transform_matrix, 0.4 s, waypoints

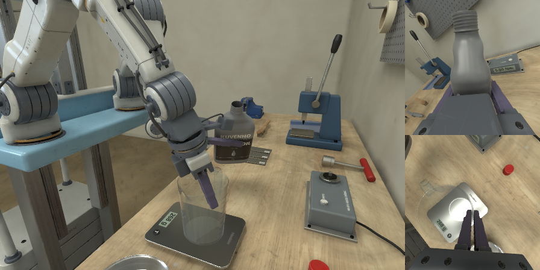R 756 -137 144, 18 27 -94, 70 -71 -7, 5. L 729 132 199, 84 51 -19, 40 -82 -41, 57. Camera 917 -527 438, -40 86 -33, 91 42 -1
right matrix: 0.689 0.702 0.181 0.756 0.650 -0.709 0.274 -0.137 0.320 -0.071 -0.945 0.144; gripper: 0.005
left matrix: 0.361 0.403 0.841 0.729 -0.266 -0.820 0.508 0.132 0.894 -0.407 -0.189 0.199; gripper: 0.057

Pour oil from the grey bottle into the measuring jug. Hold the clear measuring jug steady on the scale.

right matrix: 0.690 0.701 0.180 0.755 0.649 -0.709 0.276 -0.137 0.321 -0.073 -0.944 0.144; gripper: 0.007
left matrix: 0.369 0.202 0.907 0.722 -0.564 -0.727 0.391 0.071 0.739 -0.656 -0.155 0.208; gripper: 0.047
